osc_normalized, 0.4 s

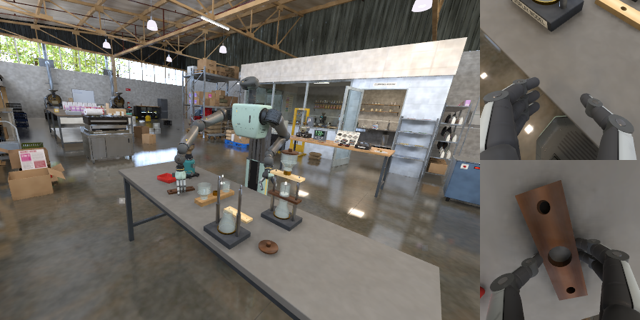R 629 -157 18, -2 0 -100, 46 89 -1, 53, tips 0 -36 145, 23 31 146, 0 35 147, -23 91 138. L 191 327 58, 51 40 -77, 62 -79 0, 65, tips 0 42 145, 23 -40 146, 0 -41 147, -23 -41 147. Base. Camera 1407 1073 640, -73 -63 -25, -66 75 7

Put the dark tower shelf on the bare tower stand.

[0.001, -0.003, 0.208, 0.000, 0.000, 0.000, 0.39, 0.000, -0.009, 0.004, 0.000, 0.000, 0.000, 0.000, 0.000, 0.000, 0.000, -0.029, 0.018, 0.000, 0.000, 0.000, 0.000, 0.000, 0.000, -0.05, 0.000, 0.000, 0.000, 0.000, 0.000, 0.000, 0.000, 0.000, 0.000, 0.000, 0.000, 0.000, 0.000, 0.000, 0.000]
